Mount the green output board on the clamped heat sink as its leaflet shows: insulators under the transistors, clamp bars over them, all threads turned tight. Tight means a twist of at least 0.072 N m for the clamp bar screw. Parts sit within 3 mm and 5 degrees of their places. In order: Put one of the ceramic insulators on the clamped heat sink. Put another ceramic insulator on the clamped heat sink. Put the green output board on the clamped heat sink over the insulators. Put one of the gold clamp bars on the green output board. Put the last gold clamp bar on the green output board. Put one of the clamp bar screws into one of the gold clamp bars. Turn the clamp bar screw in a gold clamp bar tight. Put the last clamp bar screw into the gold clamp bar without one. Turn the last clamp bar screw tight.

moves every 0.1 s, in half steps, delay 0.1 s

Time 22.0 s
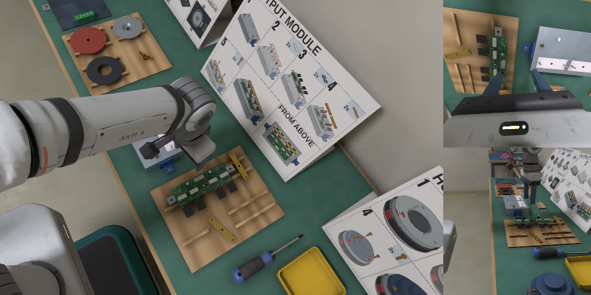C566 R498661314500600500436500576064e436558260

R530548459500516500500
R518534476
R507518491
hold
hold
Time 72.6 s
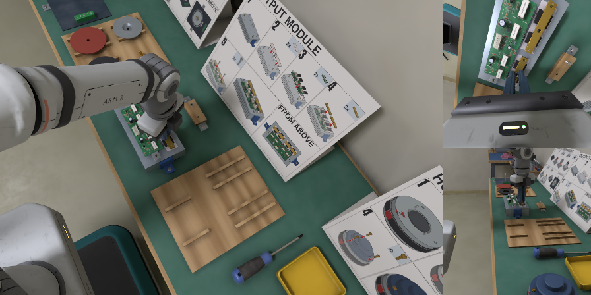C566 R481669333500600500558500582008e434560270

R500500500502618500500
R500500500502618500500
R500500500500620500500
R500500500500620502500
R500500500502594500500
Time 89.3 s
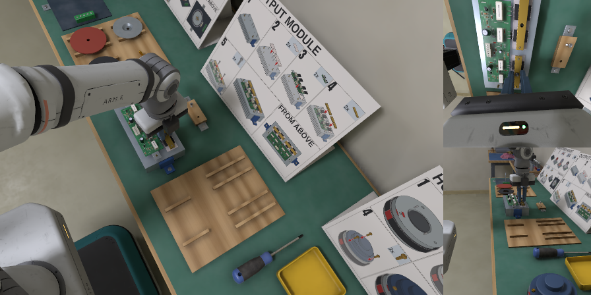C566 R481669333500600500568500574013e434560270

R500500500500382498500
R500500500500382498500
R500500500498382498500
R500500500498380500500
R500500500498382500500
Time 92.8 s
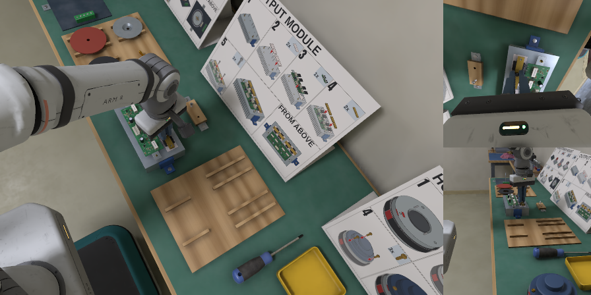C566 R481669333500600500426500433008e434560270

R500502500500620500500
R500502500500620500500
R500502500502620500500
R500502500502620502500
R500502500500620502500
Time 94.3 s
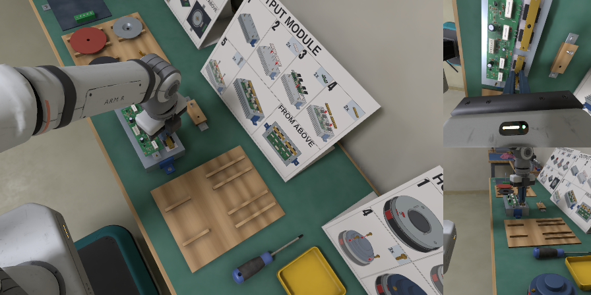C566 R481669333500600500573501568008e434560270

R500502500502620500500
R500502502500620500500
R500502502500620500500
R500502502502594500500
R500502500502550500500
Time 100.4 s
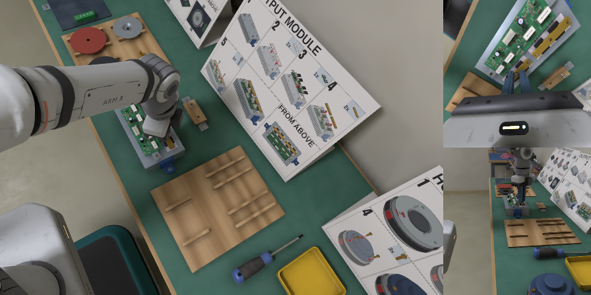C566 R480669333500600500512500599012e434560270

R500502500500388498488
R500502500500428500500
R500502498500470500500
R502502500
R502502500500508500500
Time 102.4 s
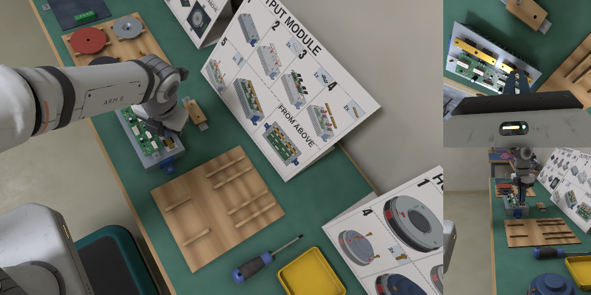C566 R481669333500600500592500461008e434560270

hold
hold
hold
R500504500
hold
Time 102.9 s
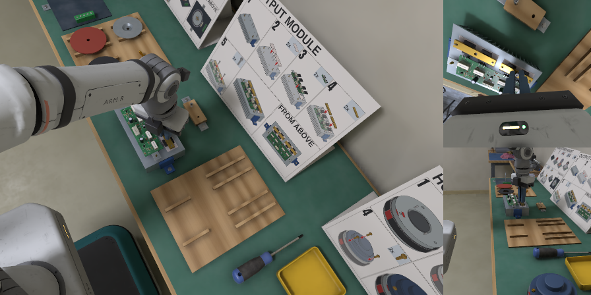C566 R481669333500600500591500460008e434560270

hold
hold
hold
hold
hold
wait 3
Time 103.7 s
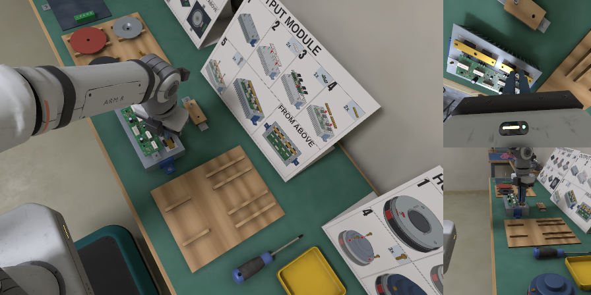C566 R481669333500600500592500460008e434560270

hold
hold
hold
hold
hold
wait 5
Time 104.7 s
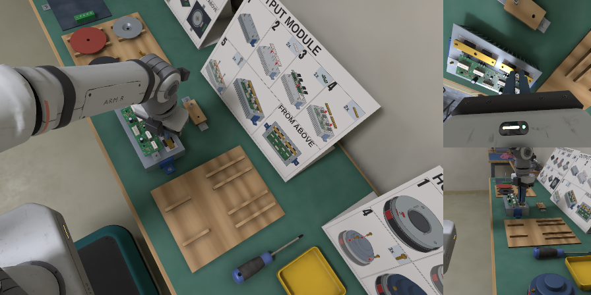C566 R481669333500600500592500460008e434560270

hold
hold
hold
hold
hold
hold
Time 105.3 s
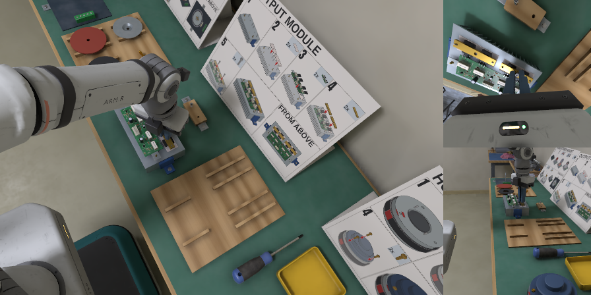C566 R481669333500600500592500460008e434560270

hold
hold
hold
hold
hold
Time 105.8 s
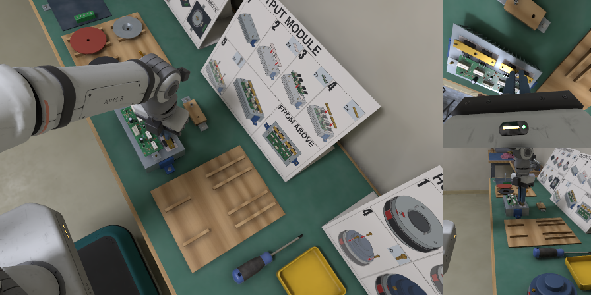C566 R481669333500600500592500460008e434560270

hold
hold
hold
hold
hold
hold
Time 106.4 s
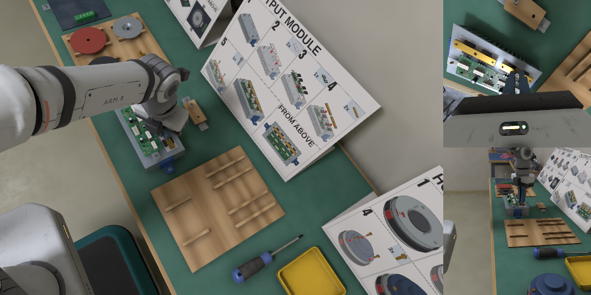C566 R481669333500600500592500460008e434560270

hold
hold
hold
R500504500500500500510
R500504500500500500508
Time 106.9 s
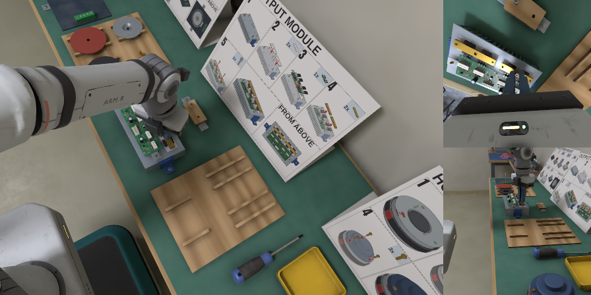C566 R481669333500600500592500460008e434560270

hold
hold
hold
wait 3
R502490502500494500500
R504478504500486500508
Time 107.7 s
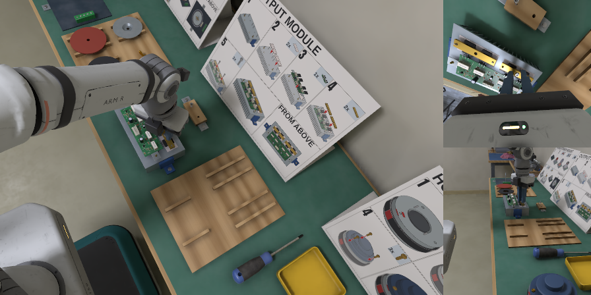C566 R480669333500600500592500460016e434560270

R509474515500458498500
R514480523500428498500
R517490532500406500500
R519494534500400500500
R517496534500398500500
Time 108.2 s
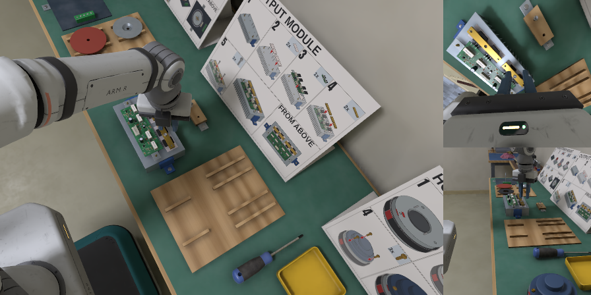C566 R483665337500600500600500504024e435561271

R517498536500396498500
R519498534500396498500
R519498534500396500500
R519498534500396500500
R519500536500396500500
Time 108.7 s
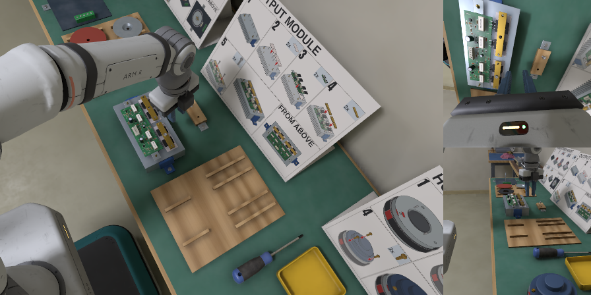C566 R488664346500600500558500581024e439565278

R518502538500398498500
R522508540500398498500
R524522545500402498500
R526534547500412500500
R520536540500442500500
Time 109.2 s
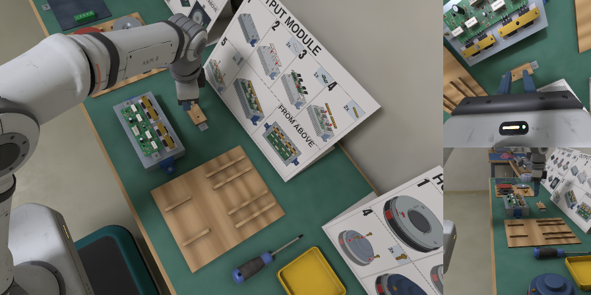C566 R493666356500600500473500596024e444571286

R514530525500472500500
R507516511
hold
R500500500
hold
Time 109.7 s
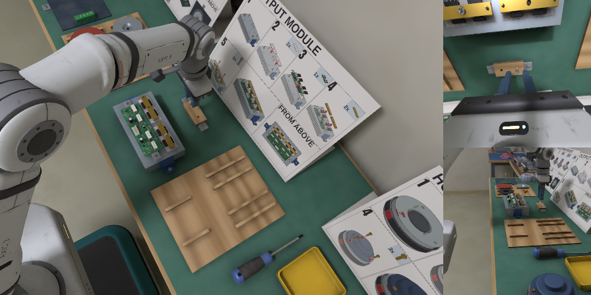C566 R496672362500600500448500585024e448576292

hold
hold
R500500500500498500500
hold
R500510500
R500522500
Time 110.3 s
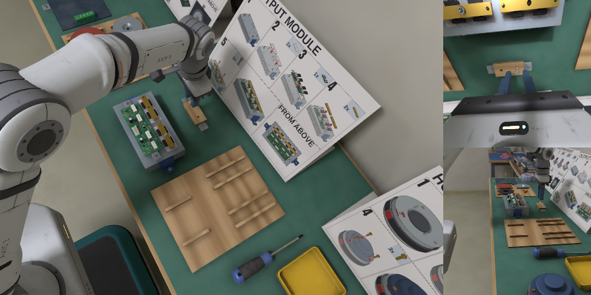C566 R496672362500600500447500585024e448576292

R500526500
R500520500
R500510498
hold
hold
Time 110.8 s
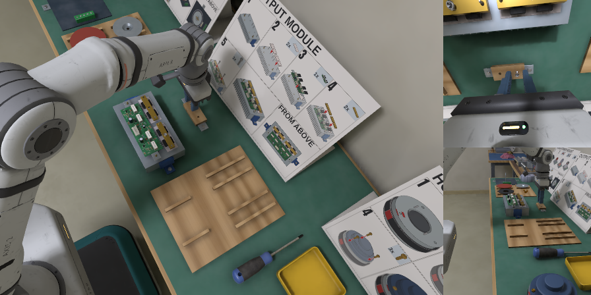C566 R496677362500600500447500585024e449578293

R500500500500500500476
hold
hold
hold
hold
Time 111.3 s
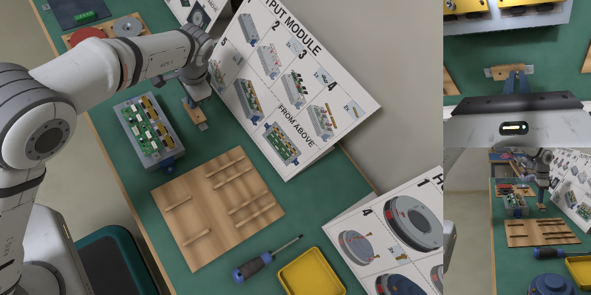C566 R496677362500600500447500585008e449578293

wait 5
R500496500
hold
hold
hold
R498488500500498500500
R496476500500492500500
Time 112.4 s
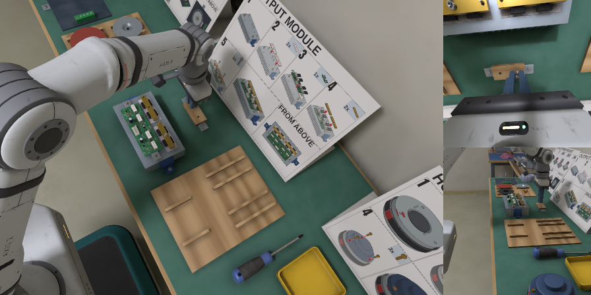C566 R496677362500600500447500585008e449578293

R494466497500470498500
R490466495500444500500
R486468495500422500500
R484470494500408500500
R483474492498402498500
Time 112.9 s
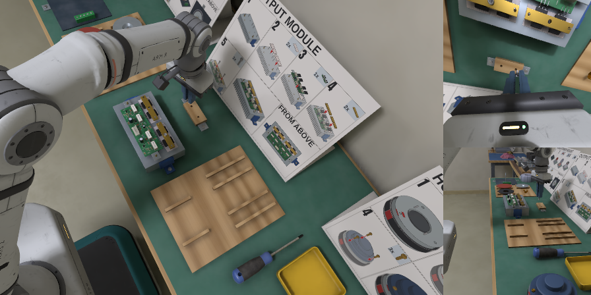C566 R494669361500600500416500555008e446574290

R483474492498400498500
R481474492500400500500
R481476492500400500500
R479480492498402500500
R477482492498402500500
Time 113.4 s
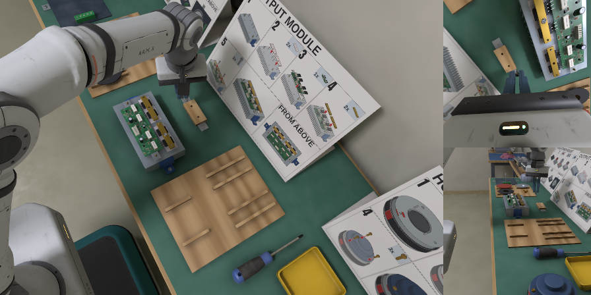C566 R489662359500600500404500471008e442571287

R477484492500400500500
R477486492500400500500
R475490490500400500500
R473492489500400500500
R473494489500400498500
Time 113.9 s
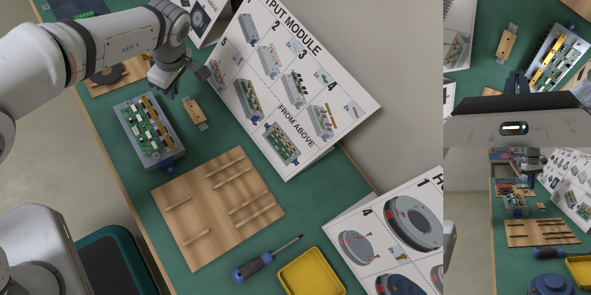C566 R483659357500600500461500408008e439567283

R471498489500400498500
R469500489500400500500
R467504487500402500500
R467506487500406500500
R467510489500414500500
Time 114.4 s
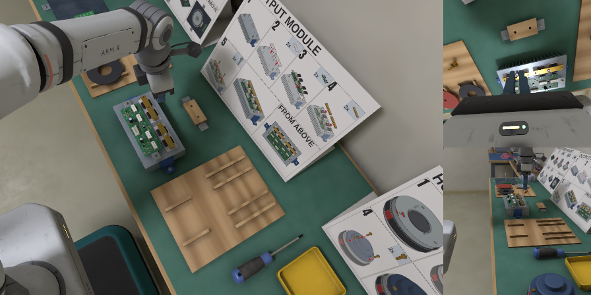C566 R476659354500600500546500411008e434564279

R473514489500438500500
R481516492500462500500
R490510495500482500500
hold
hold
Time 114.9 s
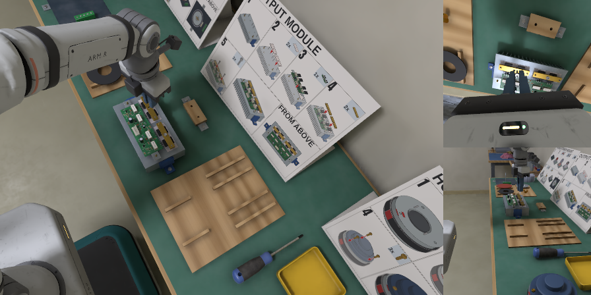C566 R470662352500600500577500437008e432563278

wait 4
R498500500
hold
hold
hold
R494504503
R489508505
R490512503
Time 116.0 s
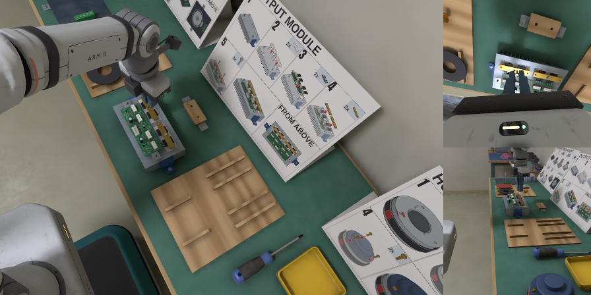C566 R470662352500600500577500436008e431563278

R496514502
R498516500
R498516500
R500518500
R500524500
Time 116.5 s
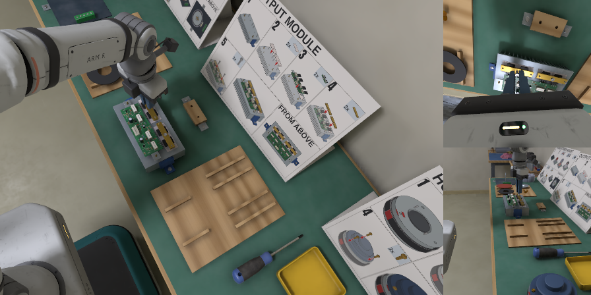C566 R469665353500600501577500436008e431563279

hold
hold
R500524500
hold
hold
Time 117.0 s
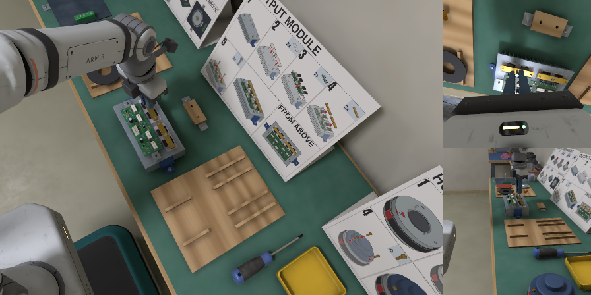C566 R468665353500600501577500436008e431563279

hold
R502514500
R502506500
R502498500
R502488500
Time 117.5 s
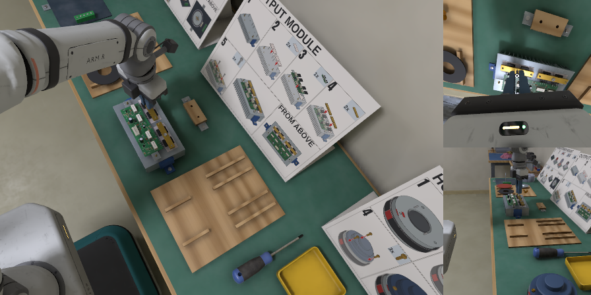C566 R468666353500600500577500436008e431563279

R502480500
R502476498
R506488497
R511498495
R510502497
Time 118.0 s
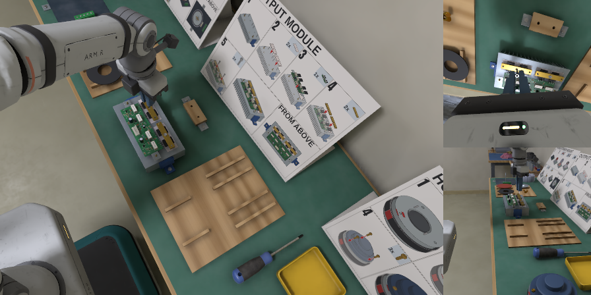C566 R469662352500600500577500436008e431563278

hold
R500500500
hold
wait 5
R494504503
R487510505
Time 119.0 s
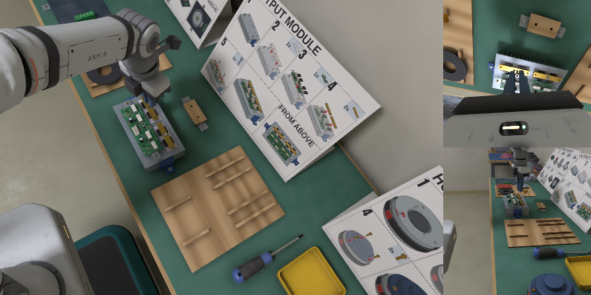C566 R470662352500600500577500436008e432563278

R490514503
R496514502
R498514500
R498516500
R500516500
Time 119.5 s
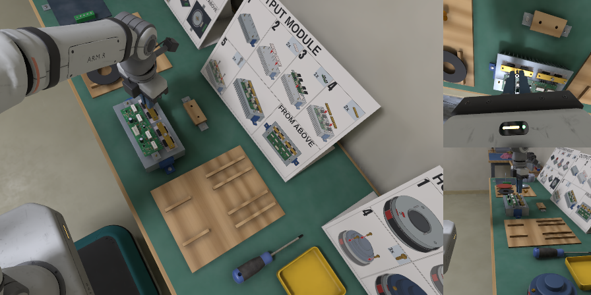C566 R469665353500600500577500436008e431563279

R500520500
R500520500
hold
hold
R500514500
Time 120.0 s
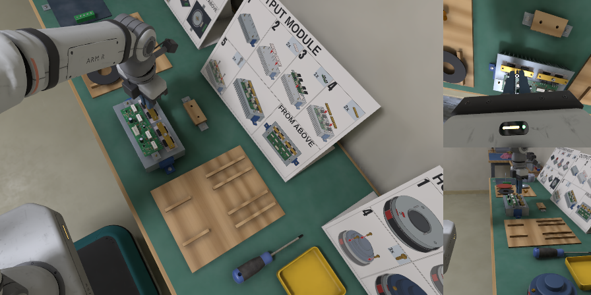C566 R468666353500600501577500436008e431563279

R500506500
R500496500
R500488500
R502480498
R502478498
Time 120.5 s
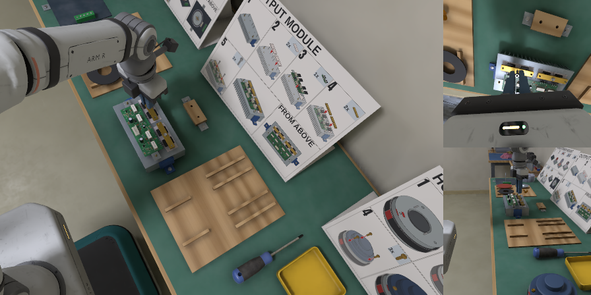C566 R468665353500600500577500436008e431563279

R508486497
R512498497
R510502497
hold
hold
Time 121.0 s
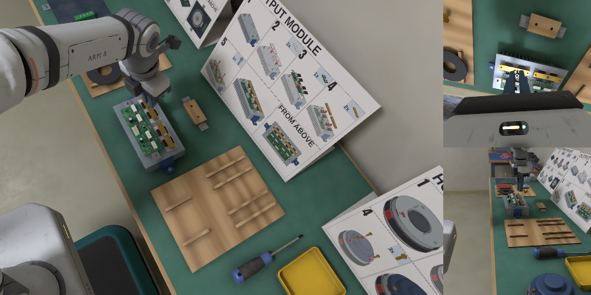C566 R470662352500600500577500436008e432563278

hold
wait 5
R492504501
R488510503
R488512503
R494514501
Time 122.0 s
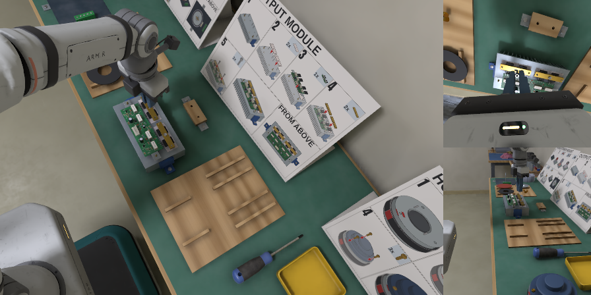C566 R469663352500600500577500436008e431563278

R498514500
R500516500
R500516500
R500518500
hold
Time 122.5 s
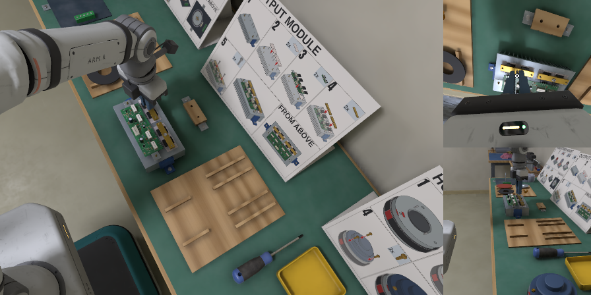C566 R468667353500600500577500436008e432564279

hold
hold
R500500500500546500500
R500500500500592500500
R500500500500616500500
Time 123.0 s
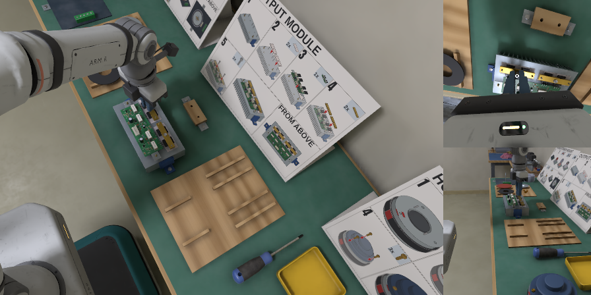C566 R468668353500600500570500429008e432564280

R500500500500618502500
R500500500500618502500
R502500500500618500500
R500500500500618500500
R500500498500618500500
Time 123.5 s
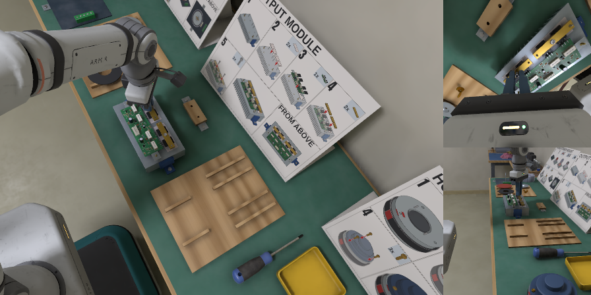C566 R468668353500600500475500403008e432564280

R500500498500618502500
R500500498500618502500
R500502498500618502500
R500502500500620500500
R500502500500620500500
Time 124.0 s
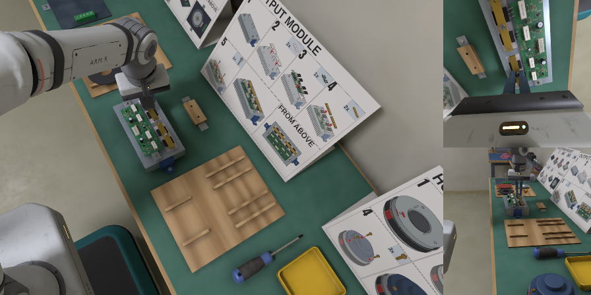C566 R469668353500600500404500472008e432564280

R500502500500618502500
R498502500500618502500
R498502500500618502500
R498502500502618500500
R498502500502620502500
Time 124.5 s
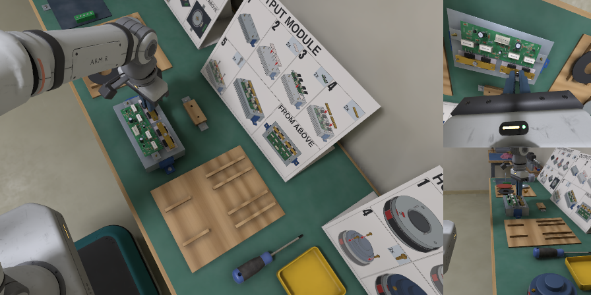C566 R469668353500600500428501569008e432564280

R498502500502620502500
R498502502500618502500
R498502502500618500500
R498500502500618500500
R500500502502618500500
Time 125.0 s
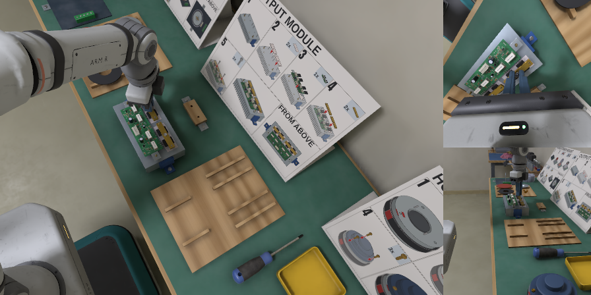C566 R469668352500600499523501597008e432564280

R500500502502618500500
R498500500502620502500
R500498500502620500500
R500500500502618500500
R500500500500610500500
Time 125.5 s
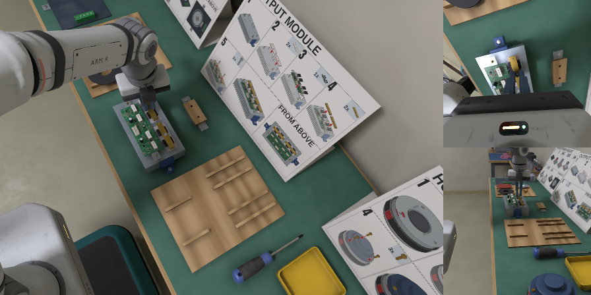C566 R469669353500600500596500528008e432564280

R500500500500572500500
R500500500500530500500
hold
hold
R500498500500500500510
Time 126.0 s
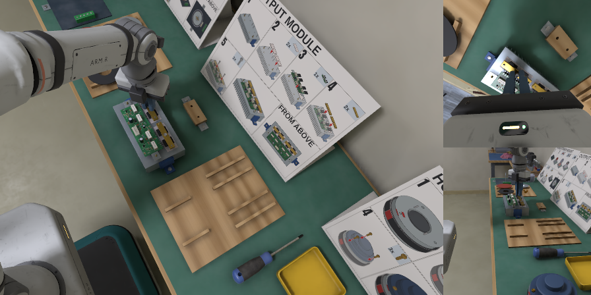C566 R469669353500600500597500476008e432564280

R500498500500500500505
hold
hold
R500500500500492500500
R500500500500454500500
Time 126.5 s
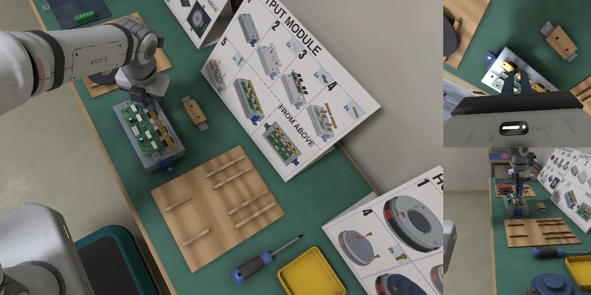C566 R469668353500600500597500476013e432564280

R500500500500412500500
R500500500500388500500
R500498500500382500500
R500498500500382498500
R500500500500382498500
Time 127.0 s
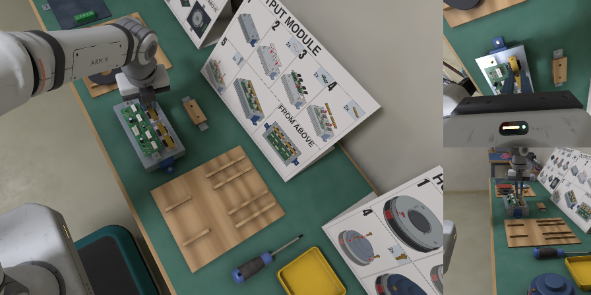C566 R469668353500600500589500546013e432564280

R500500500500380500500
R500500500498380500500
R500500500500382500500
R498500500500382498500
R500500498500382498500
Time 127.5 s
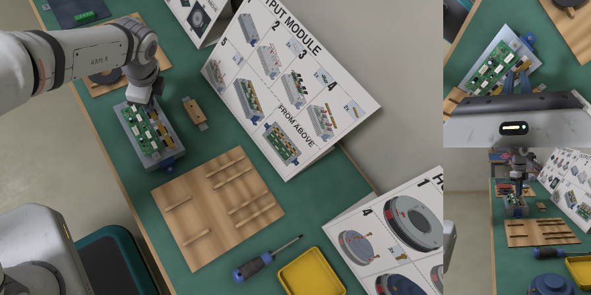C566 R469668353500600500505500600013e432564280

R500498500498382498500
R500500500498382500500
R500500500498380500500
R500500500500380500500
R500498500500382500500
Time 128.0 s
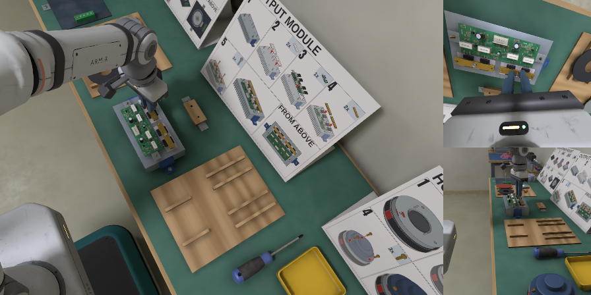C566 R469669353500600500416500555013e432564280

R500500500500382498500
R500500500500382498500
R500500500500382498500
R500498500500382500500
R500500498498382500500
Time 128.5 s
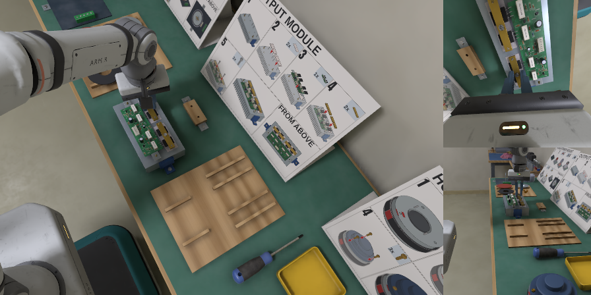C566 R469668353500600500410500456013e432564280

R500500498498382498500
R500500500500380498500
R500498500500380500500
R500500500500382500500
R500500500500382500500
